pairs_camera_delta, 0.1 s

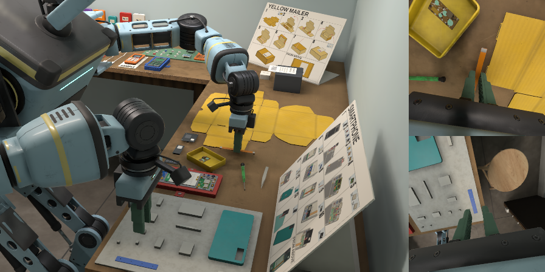R -118 162 817, -4 88 48, -24 46 -86, 22. L 101 34 1312, -4 88 46, 24 -44 86, 9. Base. Camera 676, 4 -88 -48

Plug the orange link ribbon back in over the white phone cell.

R: position x=+0 y=+0 z=+0 | L: position x=-7 y=-18 z=-18 grip=-3 | base forward=+0 left=+0 turn_left=+0.0
